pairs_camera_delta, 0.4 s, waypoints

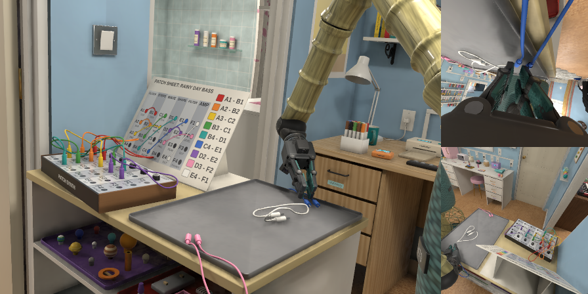R 223 105 1160, 7 72 -70, 99 4 13, 14. Base. Camera 1217, 8 -97 -23

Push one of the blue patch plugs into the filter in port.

position x=-1 y=+10 z=+3 rotation rx=+0.0 ry=+0.0 rz=+0.0 | base forward=+0 left=+0 turn_left=+0.0
